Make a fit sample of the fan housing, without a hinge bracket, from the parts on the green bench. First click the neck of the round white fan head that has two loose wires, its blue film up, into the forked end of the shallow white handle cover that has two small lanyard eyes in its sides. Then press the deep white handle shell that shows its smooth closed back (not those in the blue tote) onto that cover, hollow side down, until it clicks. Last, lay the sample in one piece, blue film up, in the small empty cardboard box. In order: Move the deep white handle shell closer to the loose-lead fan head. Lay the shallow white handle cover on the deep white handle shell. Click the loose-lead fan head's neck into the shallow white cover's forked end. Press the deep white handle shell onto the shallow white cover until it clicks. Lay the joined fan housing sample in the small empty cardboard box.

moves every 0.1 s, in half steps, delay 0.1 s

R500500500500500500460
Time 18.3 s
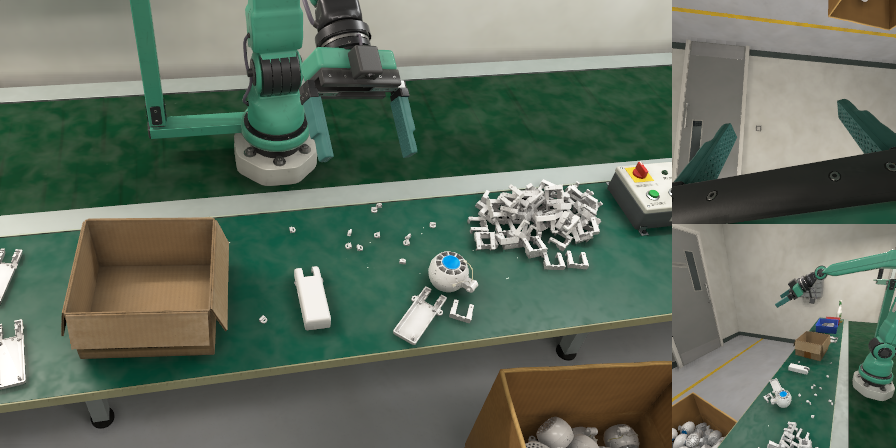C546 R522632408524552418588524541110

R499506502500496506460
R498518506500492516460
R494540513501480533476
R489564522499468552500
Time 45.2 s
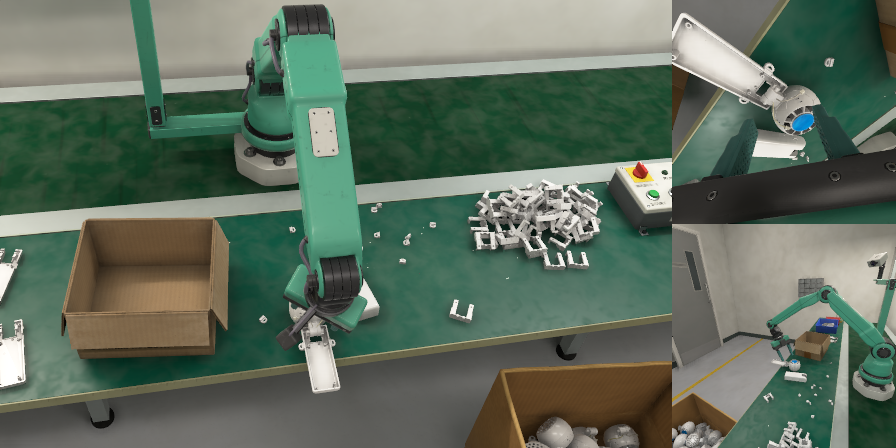C546 R511718412492590543408477530060

R504500477540438466500
R505500483531454471500
R502500489521468479500
R501500493
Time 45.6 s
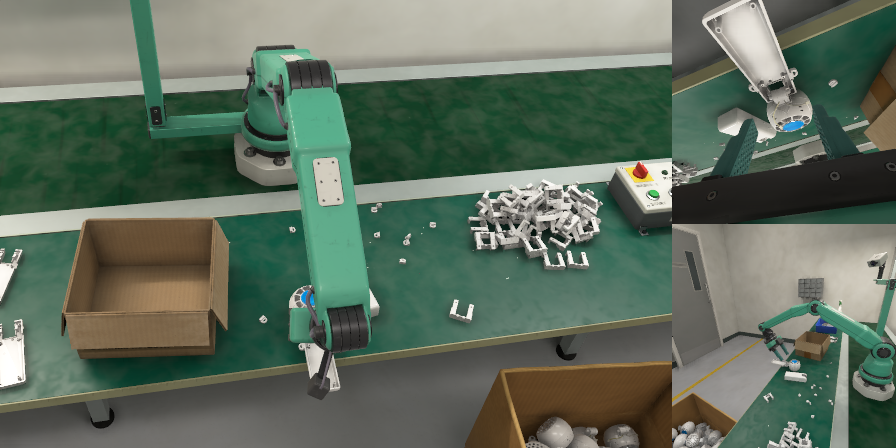C546 R511718408489580559401492492060

hold
R500502500501498498500
hold
hold
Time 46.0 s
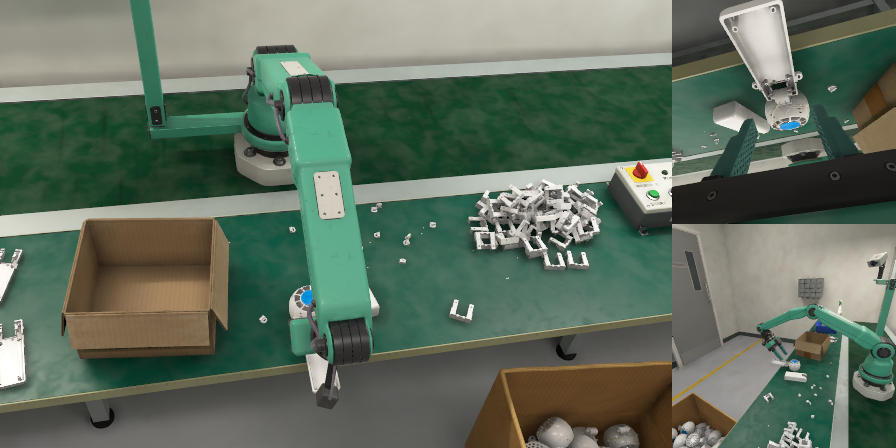C546 R512718407488577563402500481060

R500514503
R499530507
R497550521
R494558534
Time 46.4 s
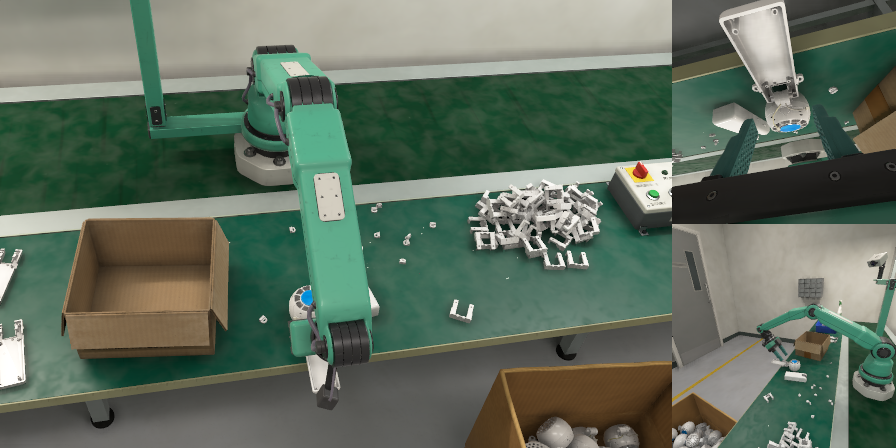C546 R512720407488577563402500480060

R491556543
R493544542
R495522533
R498500520
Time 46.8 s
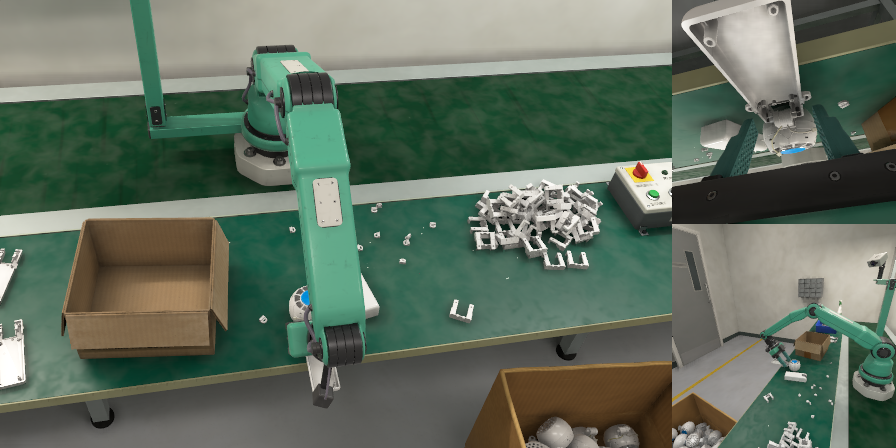C546 R511729413488577563402500480060

R503482508
R504474501
R508472497500500503500
R511472494
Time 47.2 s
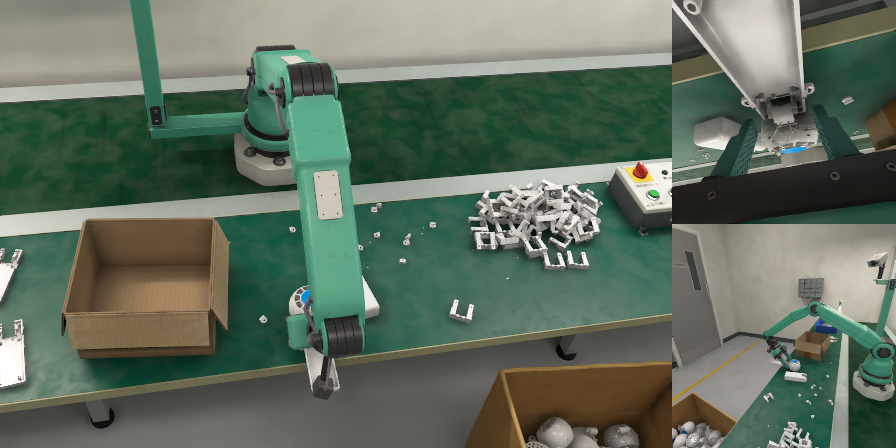C546 R511728416487577563402500480060

R516476490
R518480489500498503500
R521486489
R518490489
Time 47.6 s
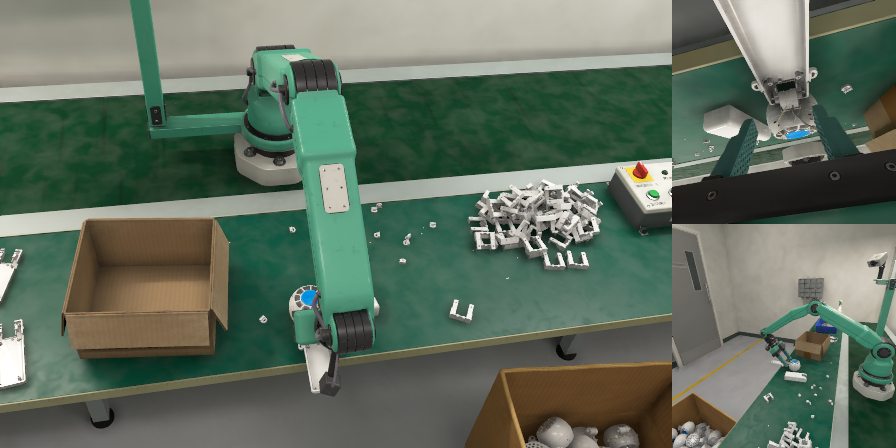C546 R512724415486577563402499480060

R506496484
R489504479500502497500
R467516479500502494500
R454524483501504493500
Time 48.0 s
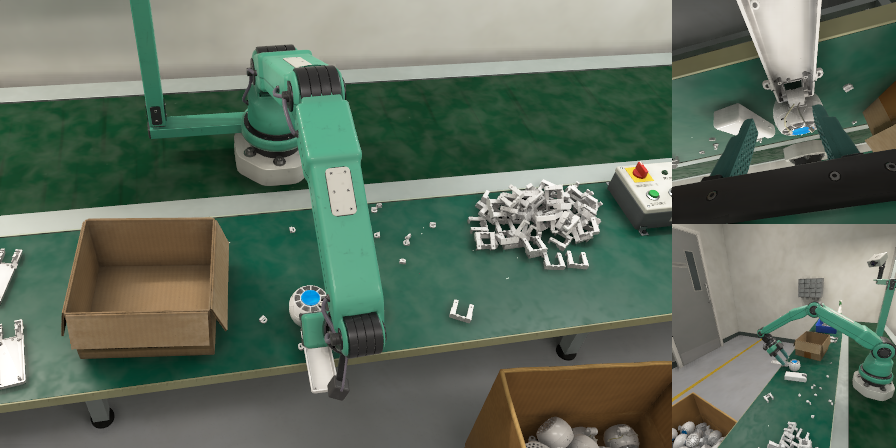C546 R514723412486577563402498480060

R459524496
R472518505501502496500
R485508511
R492500509
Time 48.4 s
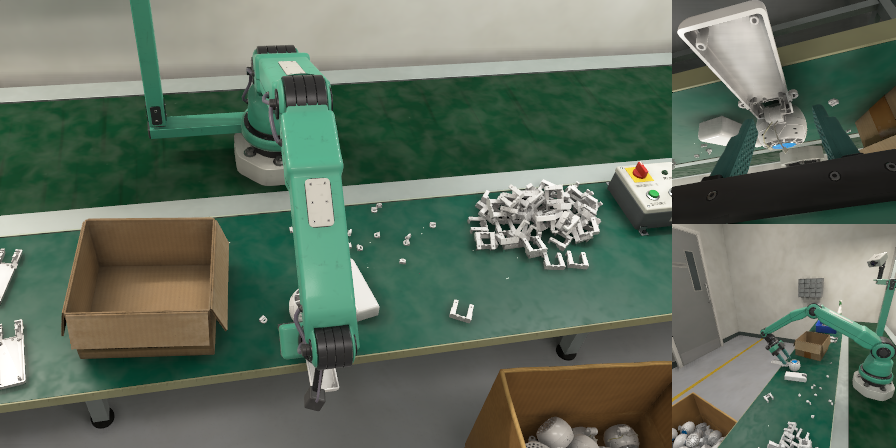C546 R508727410489577563402502482060

R493496505
R493492499501500498500
R491490495
R491490495
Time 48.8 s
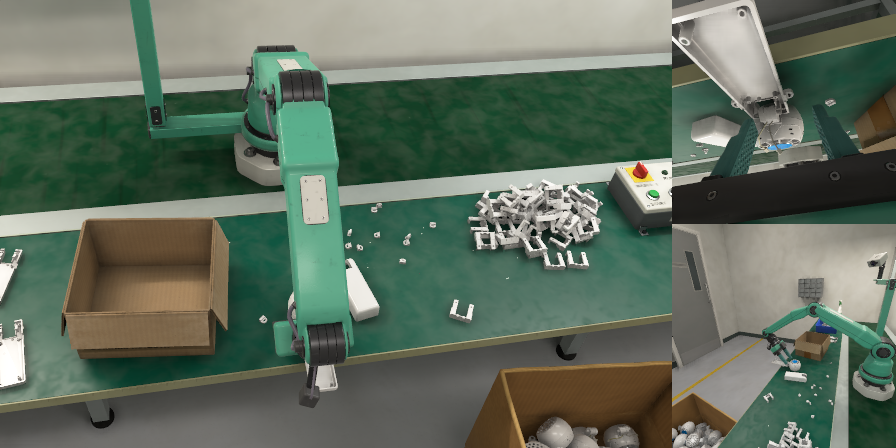C546 R506726411490577564402503482060

R490492496500500497500
R491492495
R502486491500500500500
R515478486500500503500
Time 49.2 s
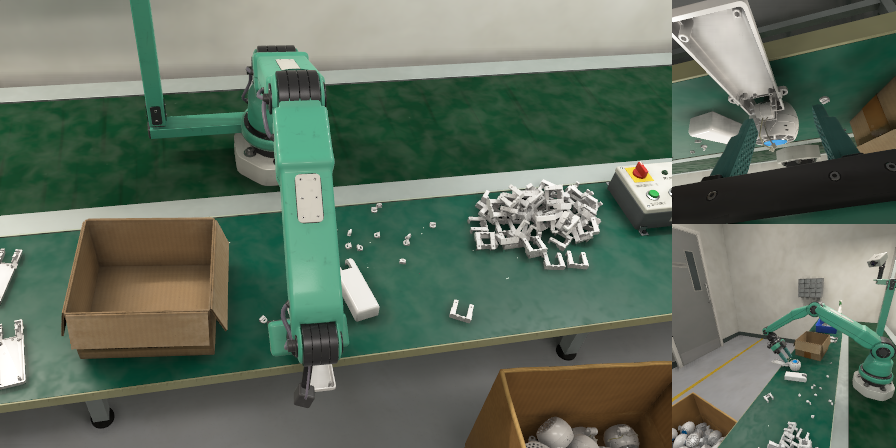C546 R505725411491577564402504482060

R527470481499500504500
R531466480499498504500
R529472483
R521480489
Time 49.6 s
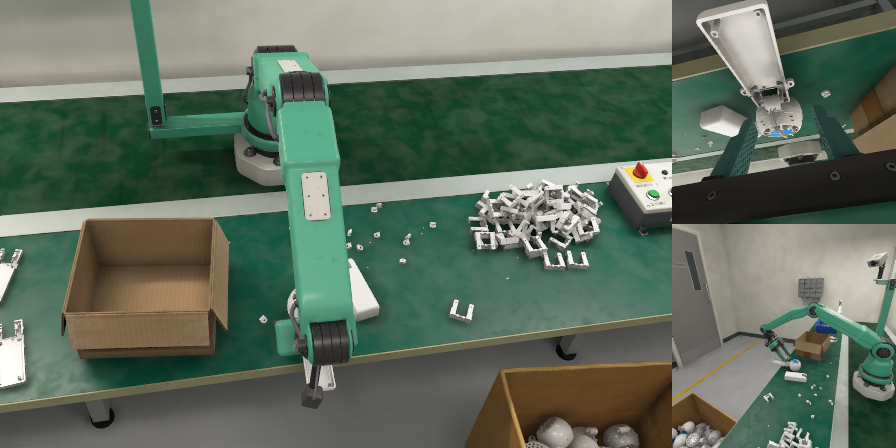C546 R507721408490577563402502482060

R511490494
hold
hold
hold
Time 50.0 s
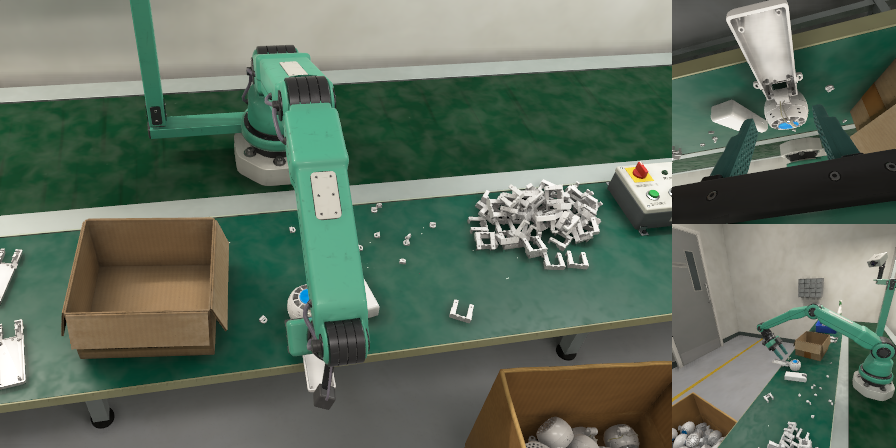C546 R511718406488577563402501480060

R498492499496500499500
R498480499490500499500
R502464501479500497500
R505456507467500495505
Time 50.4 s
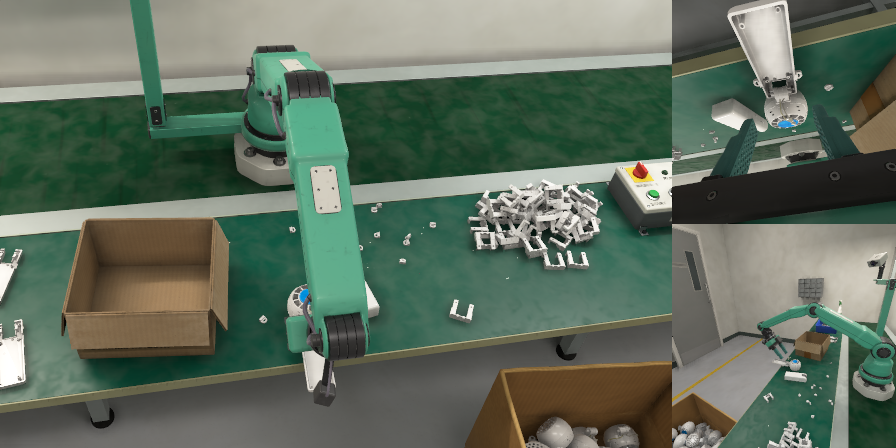C546 R511716406489579561402501481060

R511458518457496491500
R516468533453494490500
R520482547451492489500
R522498560451490489500
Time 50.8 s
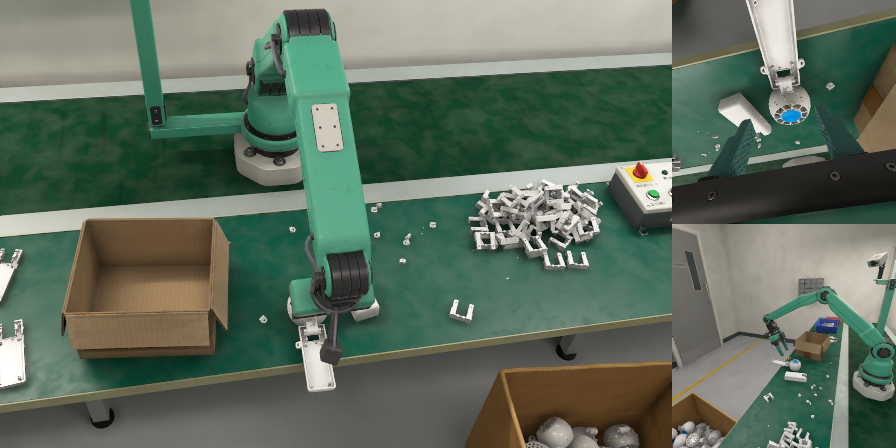C546 R512710409491590543402501479065

R524508566451490489500
R529516573450488488500
R529518579448488486500
R532520584447486485500
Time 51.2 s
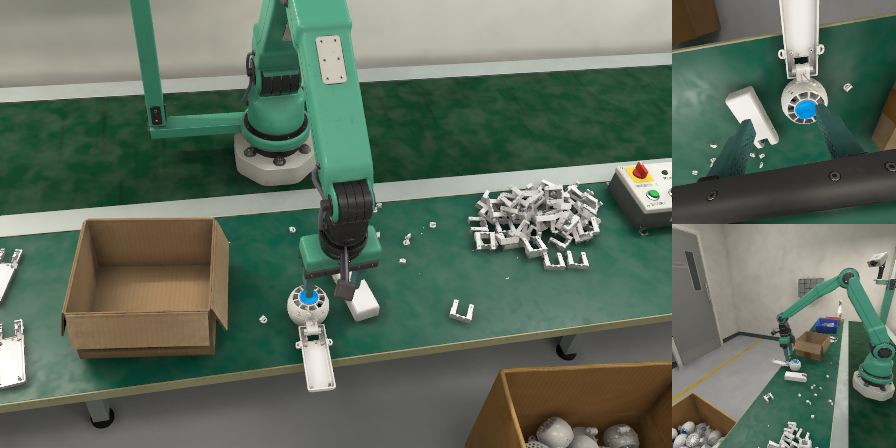C546 R517711421497599511404500472065

R533520587446486482500
R535520587446486479500
R532516576453488480500
R526510558465492485500
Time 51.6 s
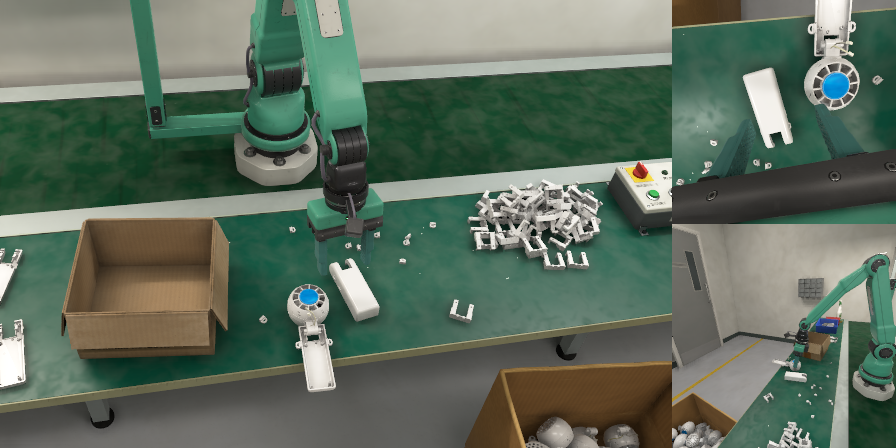C546 R522714434506598483406500465065

R516506536480494490500
hold
hold
R504500501
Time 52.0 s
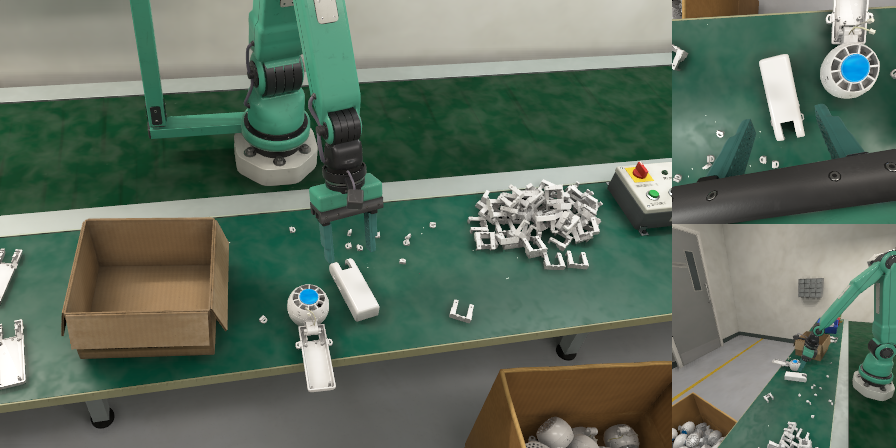C546 R525715441514593467408501461065

hold
hold
R500500500
hold
R501506498504500501500
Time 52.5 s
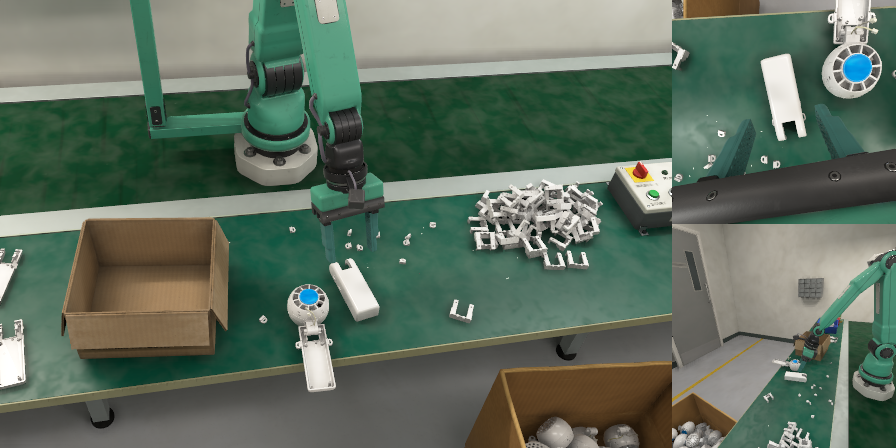C546 R525715441514594468408501461065

R502514494512500505500
R505528488523500510500
R506538484532500515500
R509548481538500517500
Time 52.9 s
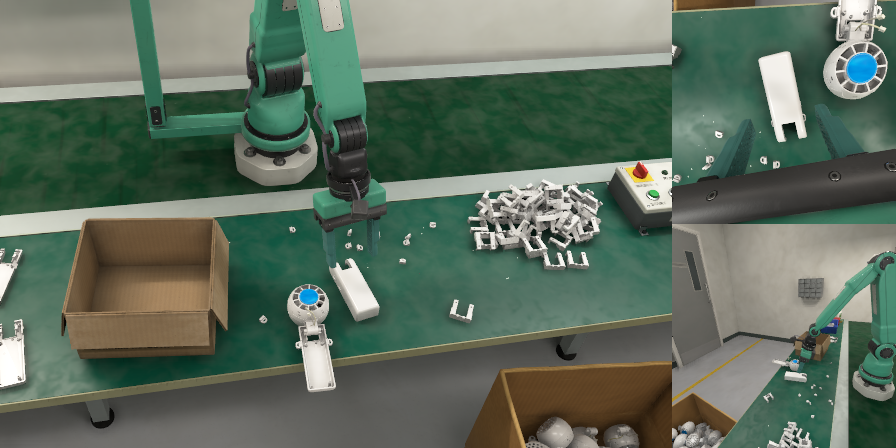C546 R526718440511596475408501461065

R509554481538500517500
R509554484532500515500
R505550488523500510500
R502540494
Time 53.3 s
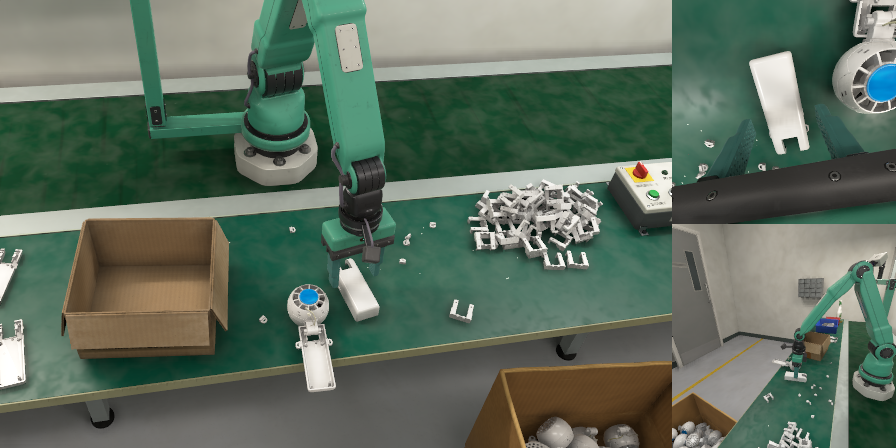C546 R527727437502600496408500461065

R500528497
R500516500
R500508500500500500500
hold
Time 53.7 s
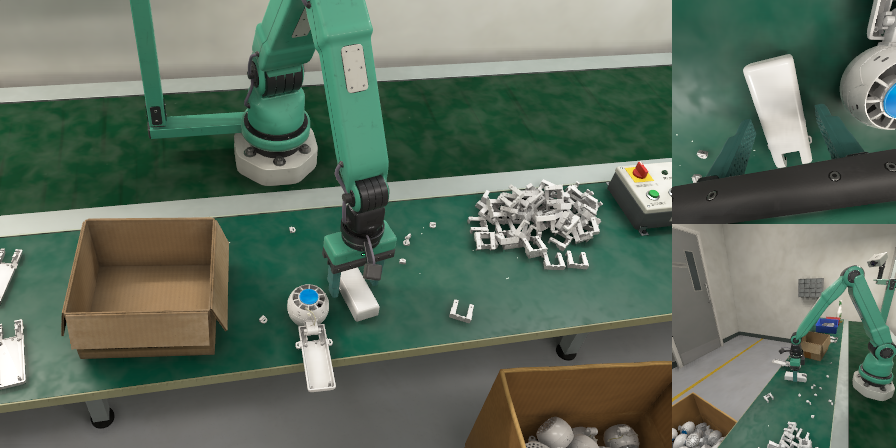C546 R527732437500600500408500461065

hold
R501500498500500500460
R501500498500500500460
R500500500500500500460
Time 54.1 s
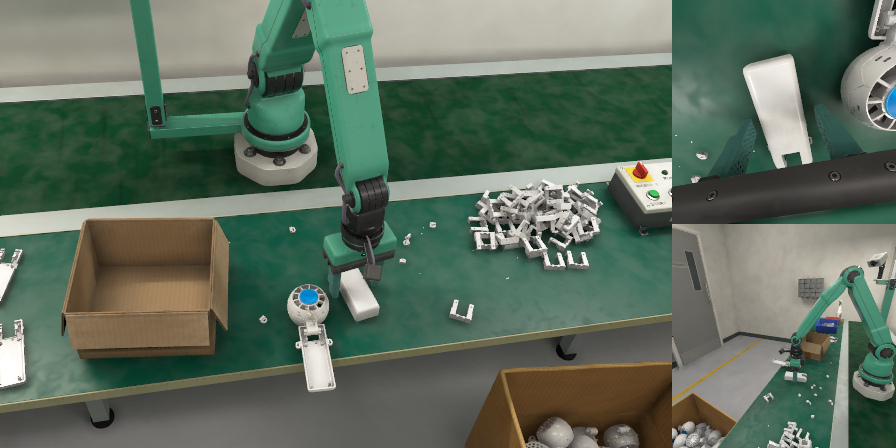C546 R527732437500600500408500461064

R500500500500500500460
R500500500500500500490
R500500500500500500490
R500500500500500500490
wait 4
R500492500
R500482497
R501468490500502500500
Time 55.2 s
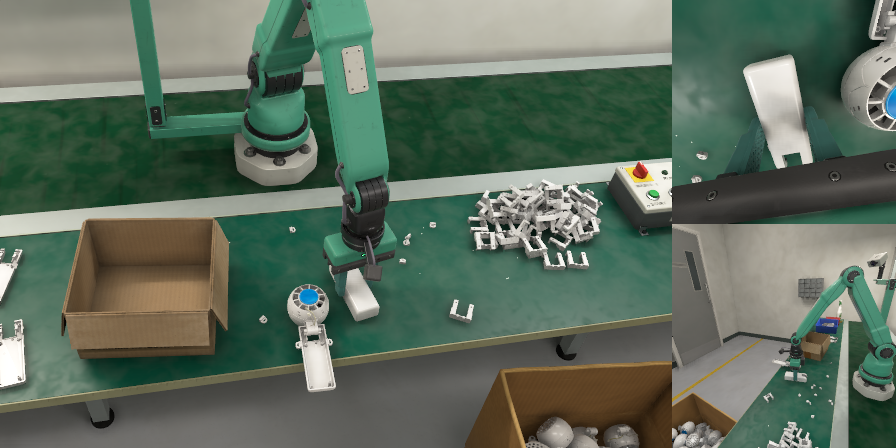C546 R527732437500600500408500461042

R500460479500504500500
R500460457500508500500
R501466435500510500500
R501478411500514500500
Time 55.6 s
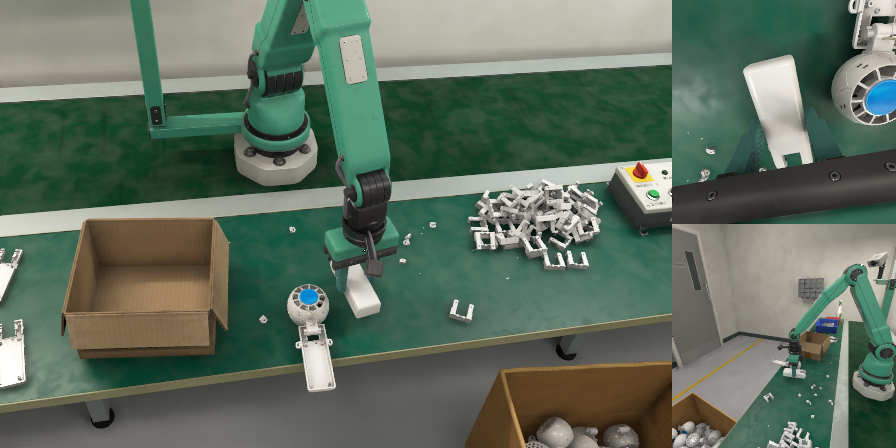C546 R528726434500600500407500463042

R500488394500518500500
R501494384500520500500
R501498384500520500500
R502498392500518500500
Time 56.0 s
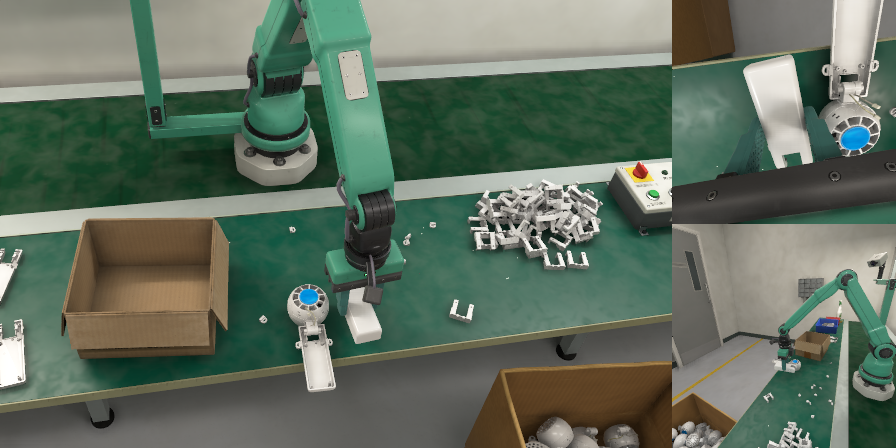C546 R528723417500600500404500472042

R501500405498516499500
R502498428498512499500
R501500450
R501500474
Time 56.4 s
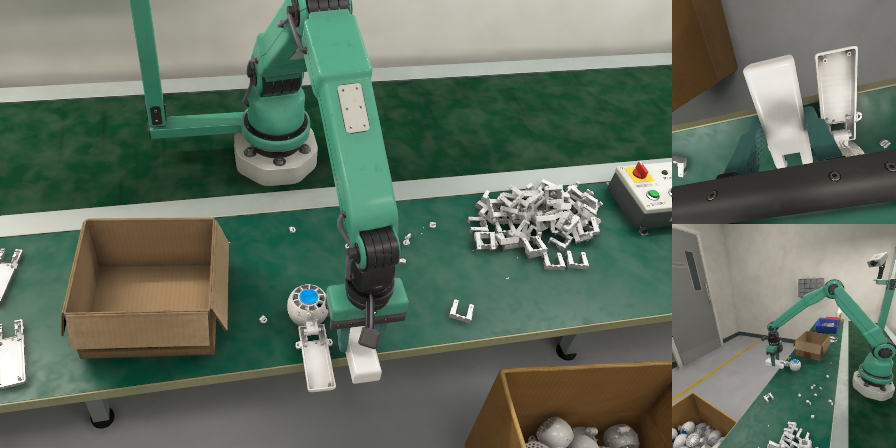C546 R528723402500600500402500481042

R499500489500502500500
hold
hold
hold
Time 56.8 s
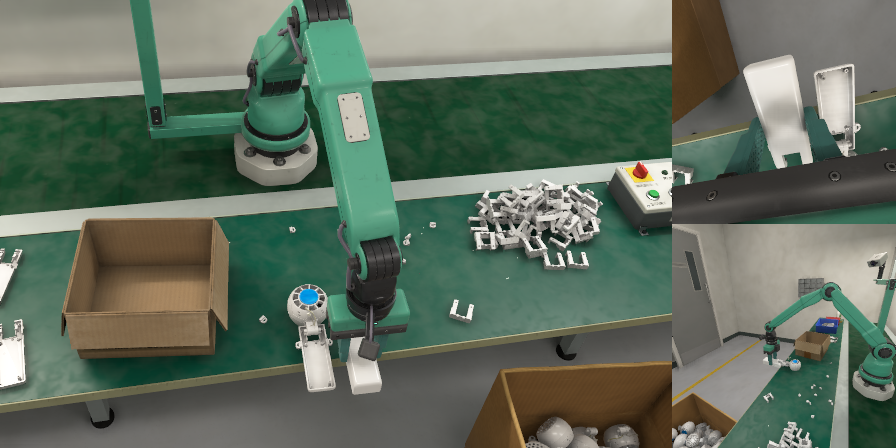C546 R528723397500600500401500483042

R493500499
R481502497
R463502494
R448502492
R439502494
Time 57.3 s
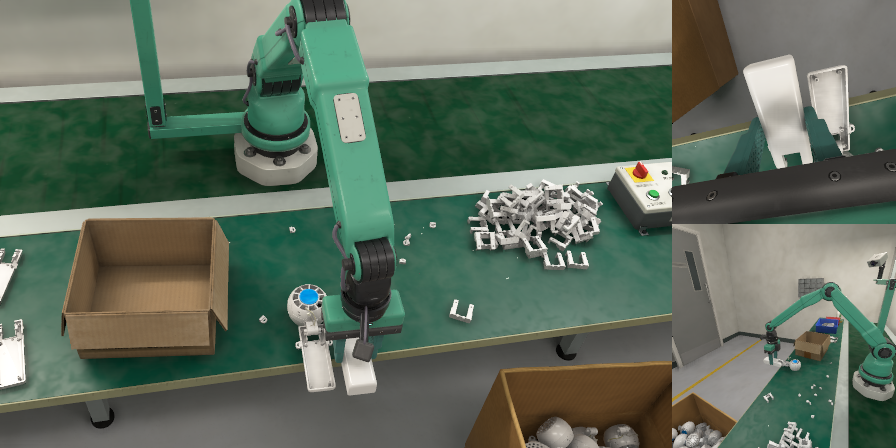C546 R525723396500600500401500483042

R436504497
R447504506
R460504515
R475502523
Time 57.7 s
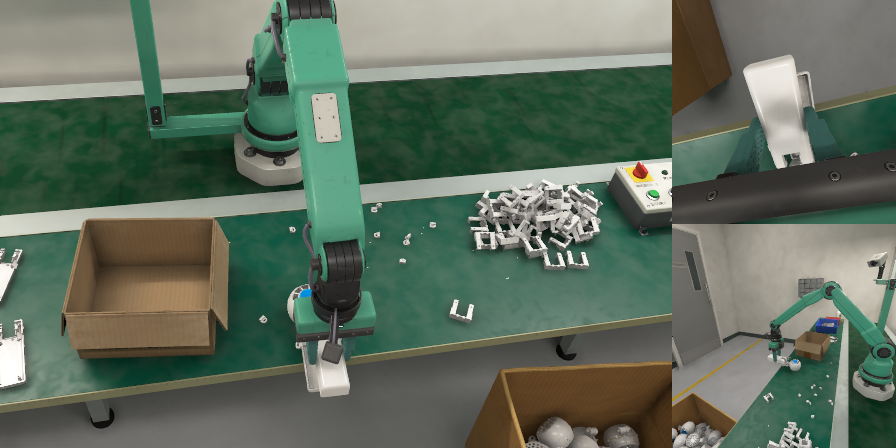C546 R515723396500600500401500483042

R486502525
R496500520
R498502514
R499506507
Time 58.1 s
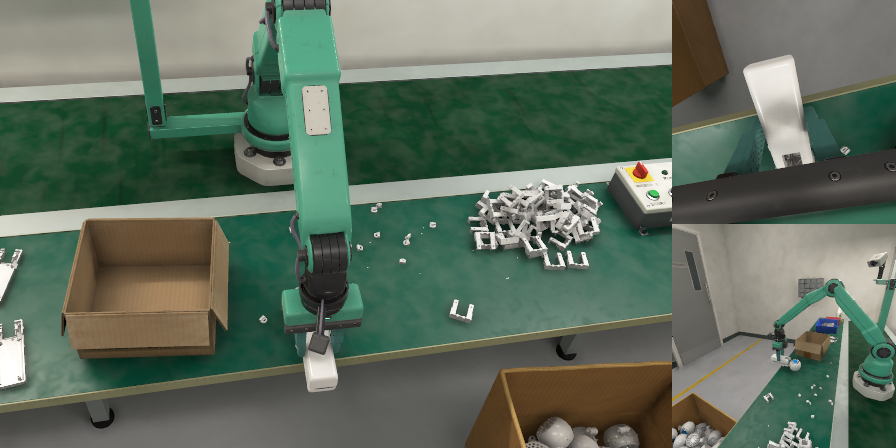C546 R512724400500600500401500483042

R499512504
R499516502
R500516500
R500514497507500501500
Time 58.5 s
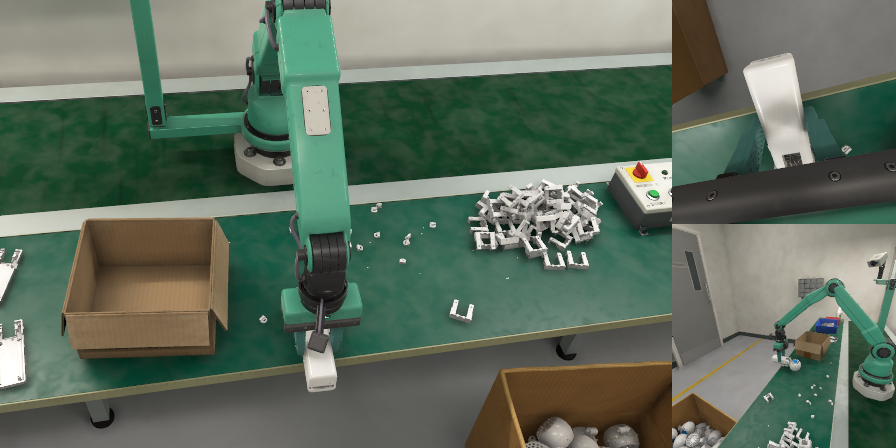C546 R512725401500600500401500483042

R501514496516500503500
R502512494521500503500
R502512494523500504500
R501512496520500504500
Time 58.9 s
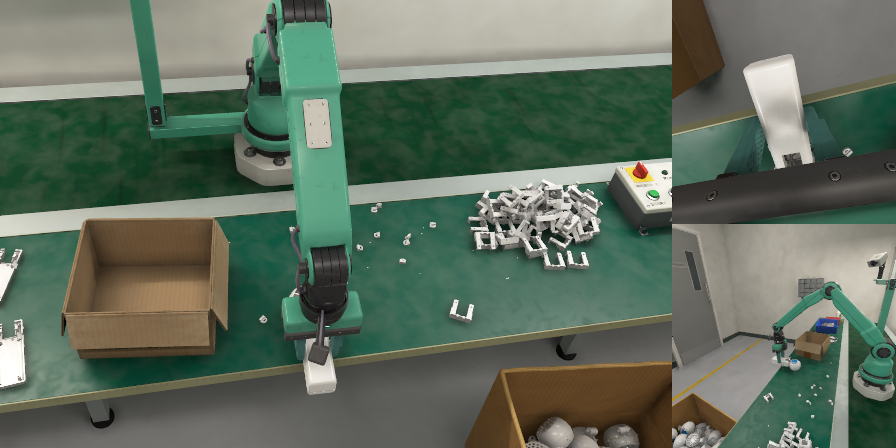C546 R512728400499600507401500483042

R501512496520500504500
R500512497517500505500
R500510497516500503500
hold
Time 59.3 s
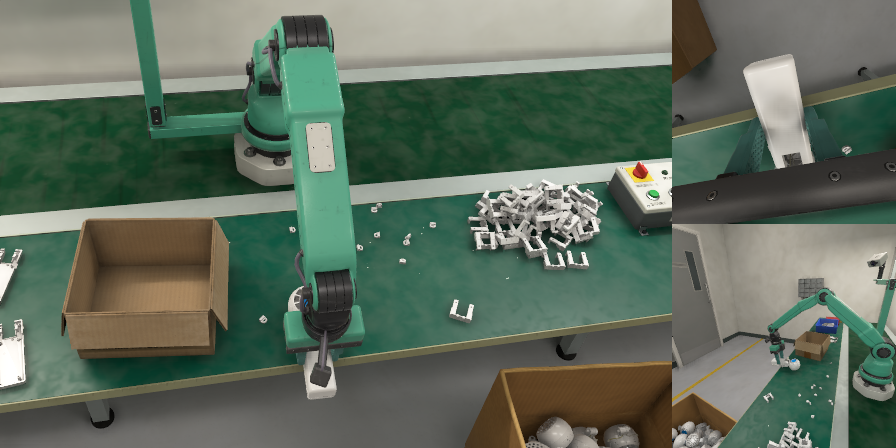C546 R512730399496598519401500483042

hold
hold
hold
hold
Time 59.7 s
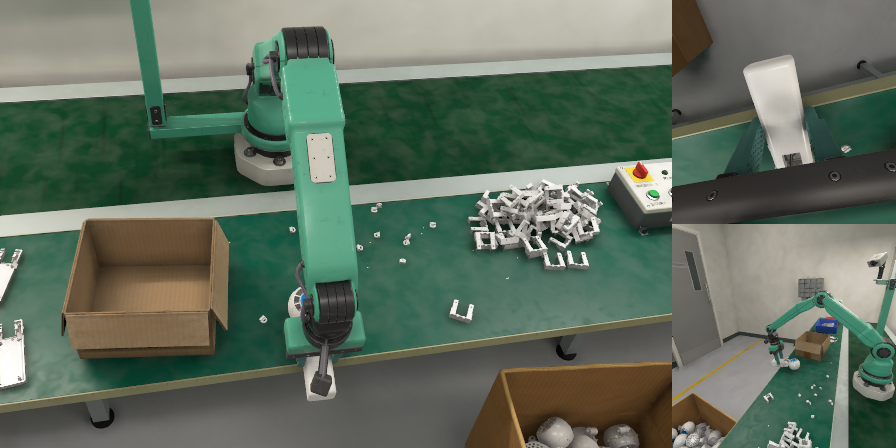C546 R512730399496597523401500483042

R502504501
R500508503
R500512503
R499514504
R499518504
R498520506
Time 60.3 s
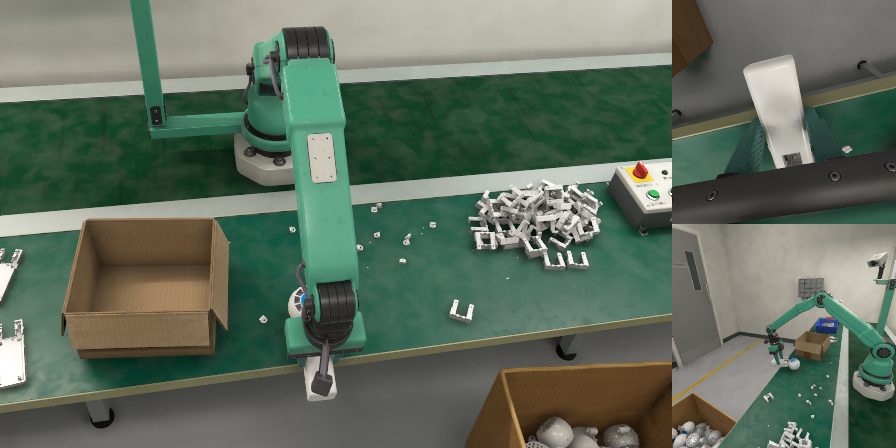C546 R512730399496597523401500483042

hold
R498520506
hold
hold
hold
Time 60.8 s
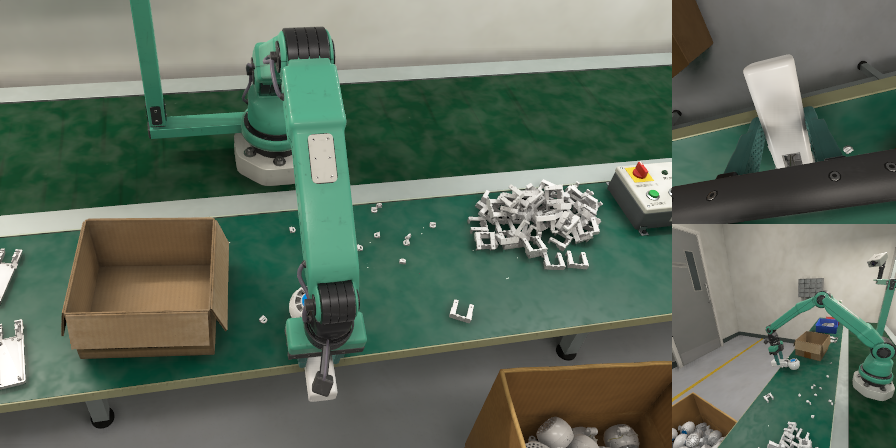C546 R512731399496597523401499483042

R496514505
R495506503
R494490500
R493472499497502500500
R486446498492508501500
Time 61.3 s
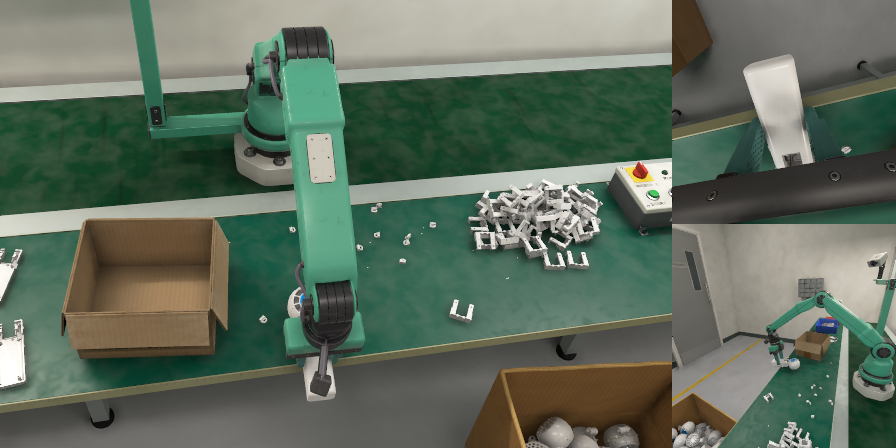C546 R512730399496597523401500483042

R469426499483514498500
R448412505474524499500
R431404512467530498500
R422398516460536497500
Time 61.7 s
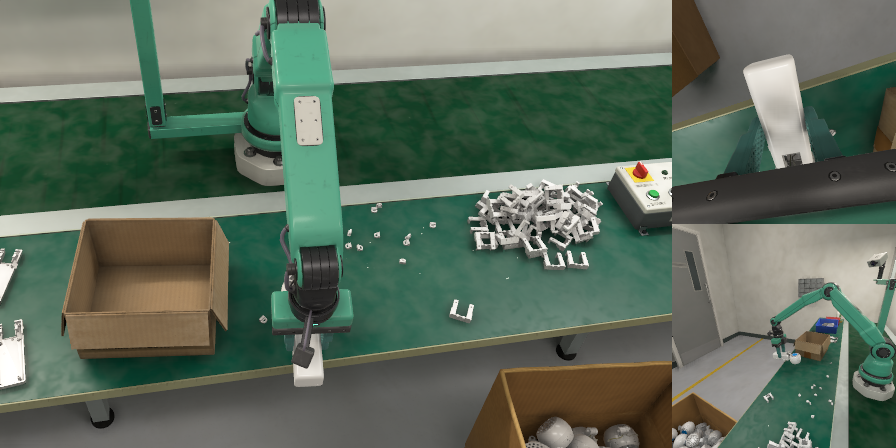C546 R506718399498599512400499493042

R416394520457538497500
R413392520457538497500
R409394521457538497500
R405404523464540498500
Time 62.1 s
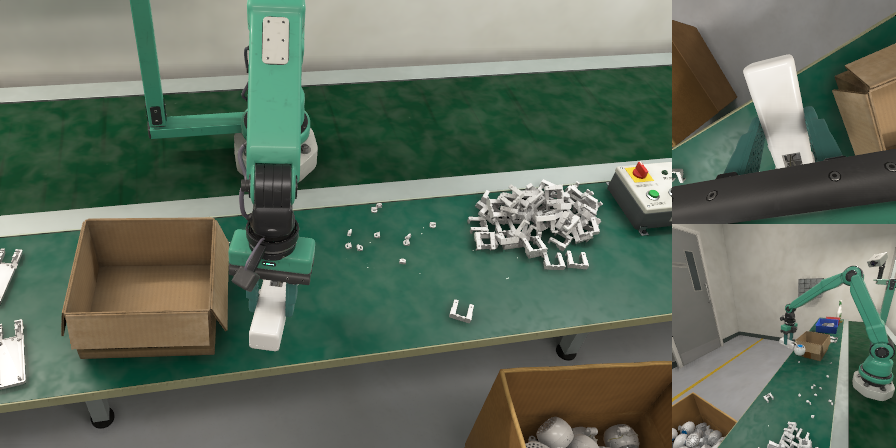C546 R492700402500599487401502515042

R400418526473542497500
R393442534489544498500
R386468539504546495500
R381494547519550493500
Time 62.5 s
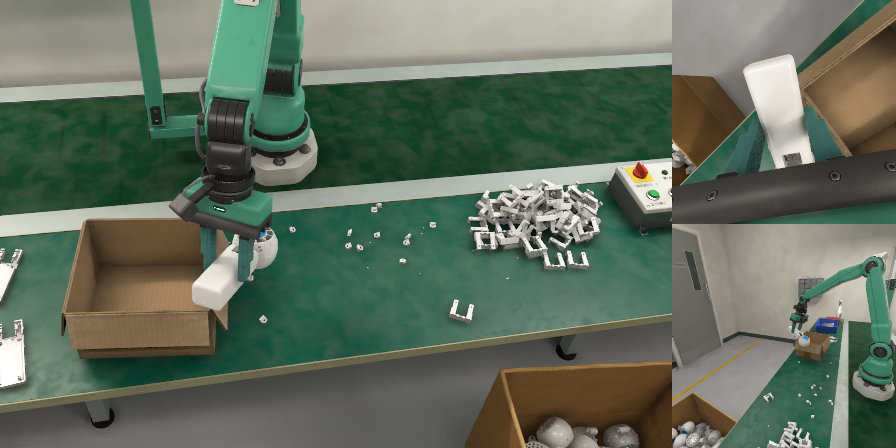C546 R477688406497596473407507535042

R377508549528552490500
R376518553535552488500
R377520552535552488500
R387520550533548487500
